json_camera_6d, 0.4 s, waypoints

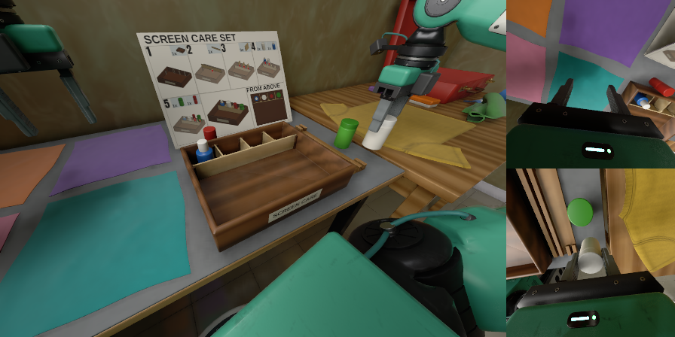R 306 -106 401, 0 76 65, 88 -31 36, 42. L -317 -79 278, 0 77 64, 79 -39 47, 66. Base. Head -36 40. Camera 279, 0 -76 -65
{"right": {"position": [0.306, -0.106, 0.401], "rotation": [-0.472, -0.567, 0.675, 0.881, -0.308, 0.358], "gripper": 0.042}, "left": {"position": [-0.317, -0.079, 0.278], "rotation": [-0.607, -0.503, 0.615, 0.795, -0.388, 0.467], "gripper": 0.066}, "base": [0.000, 0.000, 0.000], "head": [-0.620, 0.700]}

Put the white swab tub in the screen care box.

{"right": {"position": [0.240, -0.128, 0.377], "rotation": [-0.469, -0.569, 0.675, 0.883, -0.307, 0.355], "gripper": 0.035}, "left": {"position": [-0.318, -0.078, 0.278], "rotation": [-0.607, -0.503, 0.616, 0.795, -0.389, 0.466], "gripper": 0.066}, "base": [0.000, 0.000, 0.000], "head": [-0.620, 0.700]}
